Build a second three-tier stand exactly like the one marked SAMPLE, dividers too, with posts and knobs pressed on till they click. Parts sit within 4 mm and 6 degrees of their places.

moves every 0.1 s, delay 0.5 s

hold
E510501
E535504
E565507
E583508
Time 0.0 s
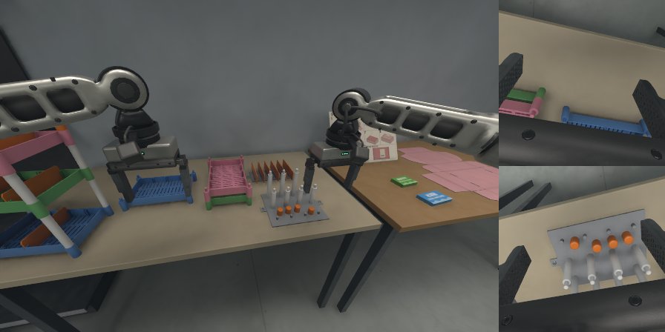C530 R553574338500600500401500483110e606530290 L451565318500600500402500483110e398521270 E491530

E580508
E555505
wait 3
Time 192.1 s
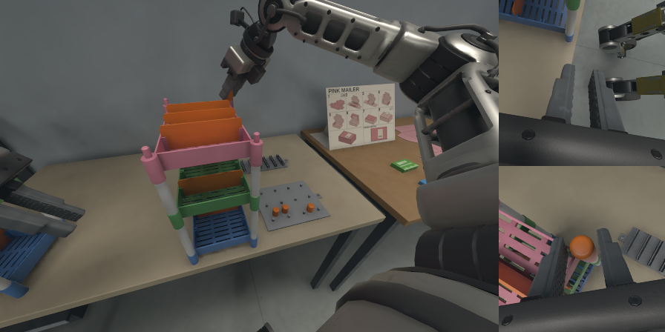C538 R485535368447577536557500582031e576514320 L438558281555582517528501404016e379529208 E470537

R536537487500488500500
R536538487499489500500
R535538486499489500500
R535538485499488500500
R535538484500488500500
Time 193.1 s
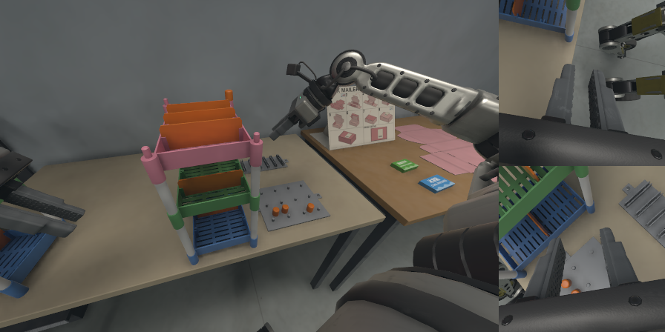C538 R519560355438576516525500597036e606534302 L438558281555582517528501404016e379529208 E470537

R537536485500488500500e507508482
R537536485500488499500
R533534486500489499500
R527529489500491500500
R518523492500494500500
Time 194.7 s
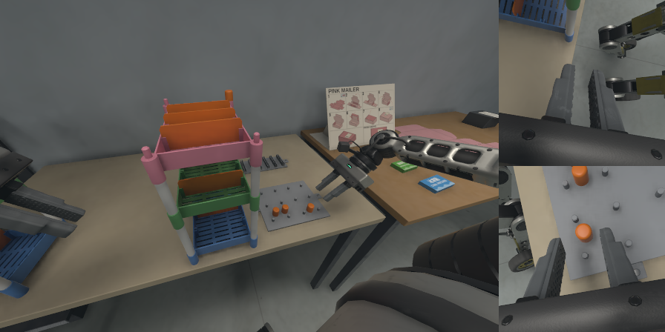C538 R557603339437577488482500598036e618543280 L438558281555582517528501404016e379529208 E470537

R496510499
hold
hold
R500499501500500500464
hold
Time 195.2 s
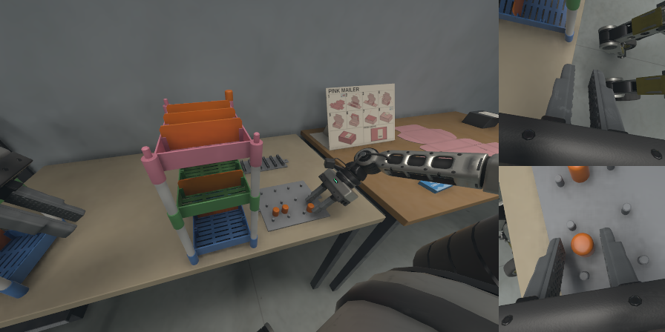C538 R551616337437577488481500598036e616542286 L438558281555582517528501404016e379529208 E470537

R500500500
hold
R500499500
R499490501
R496478503500501500500
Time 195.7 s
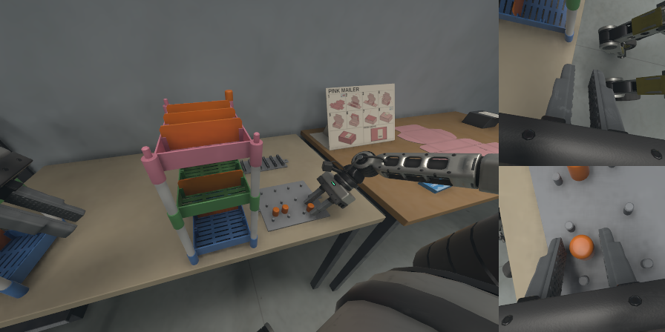C538 R550618337437577488482500598021e615541287 L438558281555582517528501404016e379529208 E470537

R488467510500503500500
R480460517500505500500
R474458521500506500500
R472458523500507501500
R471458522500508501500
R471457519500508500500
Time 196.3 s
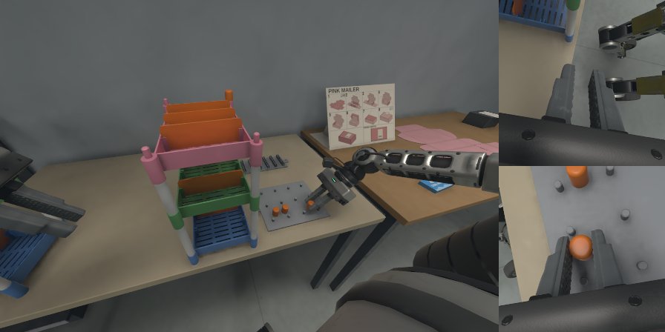C538 R549613337437577489482500598021e616541286 L438558281555582517528501404016e379529208 E470537

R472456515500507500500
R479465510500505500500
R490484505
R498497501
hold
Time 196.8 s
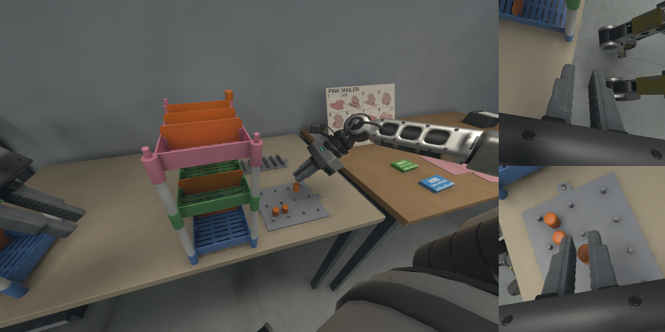C538 R536590348436577496494500600000e613539292 L438558281555582517528501404016e379529208 E470537

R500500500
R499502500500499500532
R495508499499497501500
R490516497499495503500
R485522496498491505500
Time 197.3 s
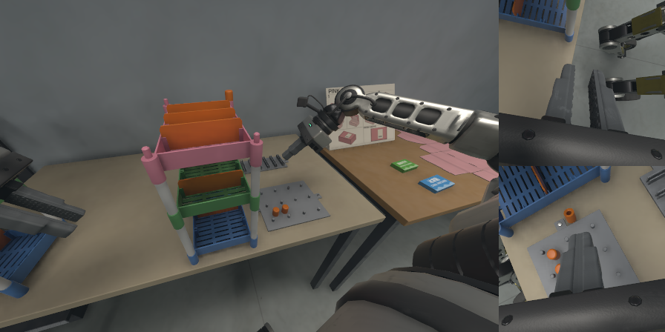C538 R527576353436577501502500600000e609537298 L438558281555582517528501404016e379529208 E470537

R483527495497487507500
R480530494496486508500
R479532493496486508500
R480530494496486507500
R481528495495486507500
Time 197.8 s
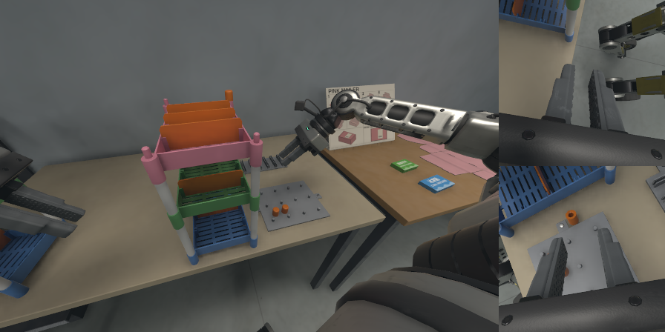C538 R525580352435576497497501600032e608537299 L438558281555582517528501404016e379529208 E470537

R483524496496487506500
R486520496497490505500
R490516497498494503500
R494513497498496501500
R497507499
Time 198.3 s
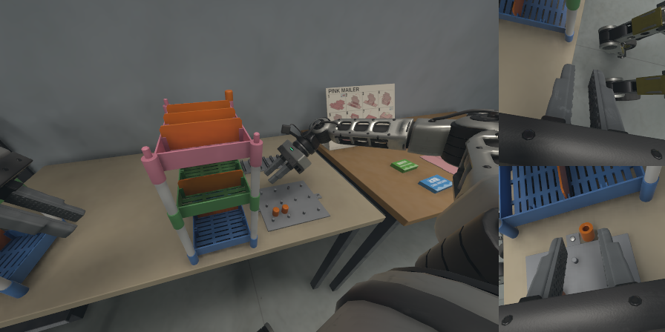C538 R514596349429565474471506596032e598539310 L438558281555582517528501404016e379529208 E470537

hold
hold
R500501499
R497507498
R494515497e494502503
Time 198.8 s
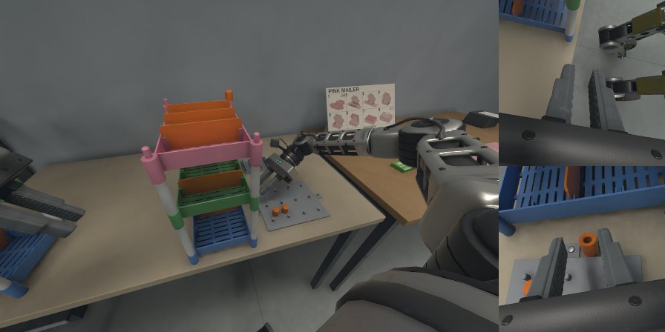C538 R508606347429557458455509589032e587545318 L438558281555582517528501404016e379529208 E470537

R493519496
R493520496
R493518496
R494513497
R498507498
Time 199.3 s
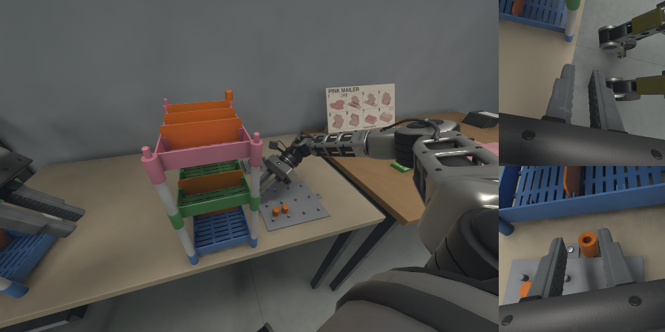C538 R507608346430557458455510589032e586545319 L438558281555582517528501404016e379529208 E470537

hold
hold
R500500500500500500468
hold
hold
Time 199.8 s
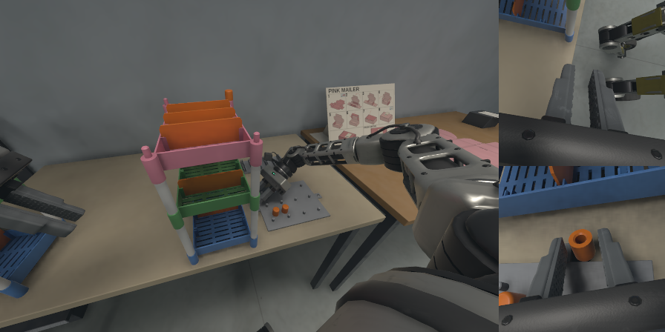C538 R503617344430557458455510589032e582549321 L438557281555582517528501404016e379529208 E470537

hold
R500499500
R501491500
R502482501
R503477502
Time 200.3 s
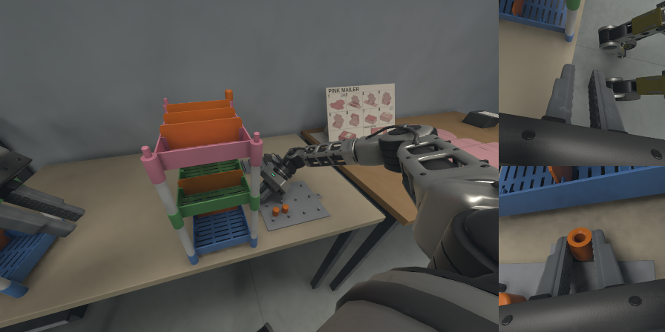C538 R503618344430557458455510589021e582549321 L438557281555582517528501404016e379529208 E470537

R505475502
R505478502
R505484503
R502491501
R501497500
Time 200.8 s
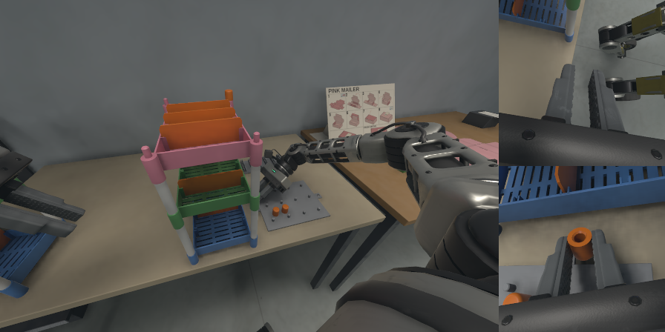C538 R504613344430557458455510589021e584547320 L438557281555582517528501404016e379529208 E470537

hold
hold
R500495500495504499500
R501490500490507499500
R502486499488508499500
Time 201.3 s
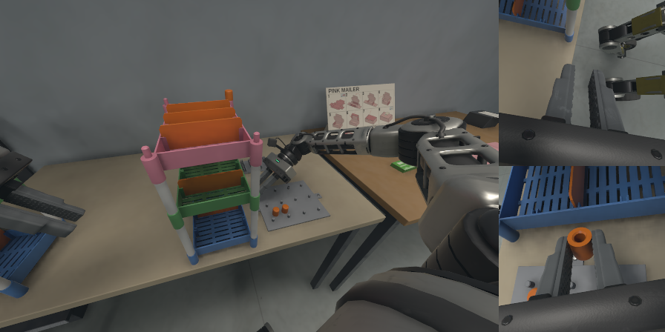C538 R506604345430557458455510589021e587543318 L438557281555582517528501404016e379529208 E470537

R502484498486509498500
R501482498484510498500e506493496
R502480498484509498500
R502478497484508498500
R503477496484509498500
R503476496484509498500
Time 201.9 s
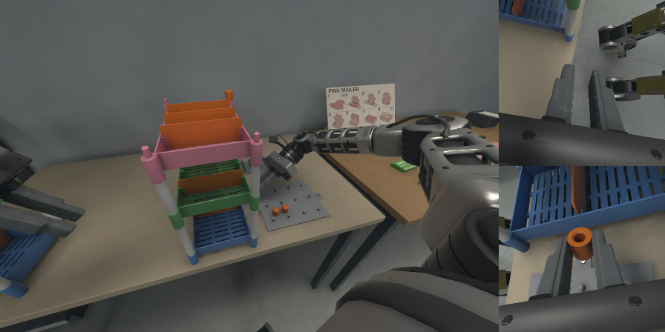C538 R506601345427553457463521590021e589543317 L438557281555582517528501404016e379529208 E470537

R503475495484508498500
R503475495484507498500
R503475494484507498500
R503475493483506498500
R503475492483506498500
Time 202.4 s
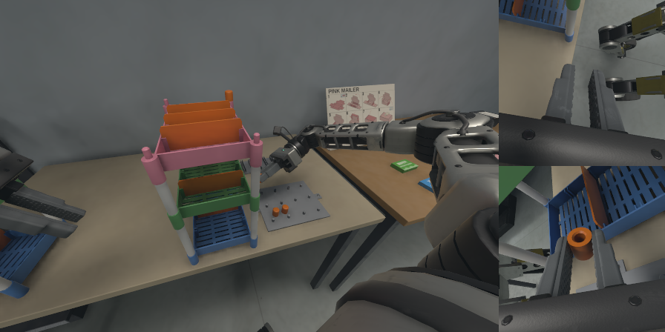C538 R507590344422544456480549585021e593540315 L438558281555582517528501404016e379529208 E470537

R504475492483506497500
R504476491483506498500
R504476490483505498500
R504476489482505498500
R505476488482504498500
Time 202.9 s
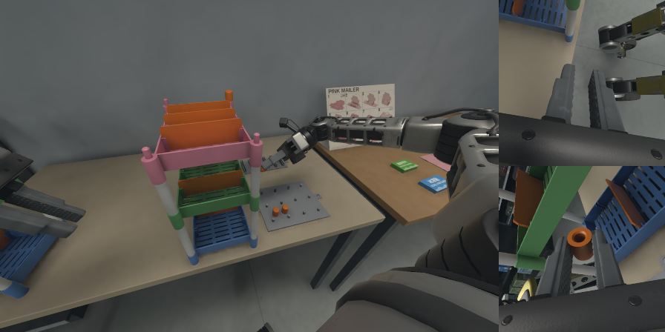C538 R509576341417534456494574567021e598538311 L438558281555582517528501404016e379529208 E470537

R505477488483504498500
R505477487483504497500
R505477485482504497500
R505478485482503498500
R505480485482502498500
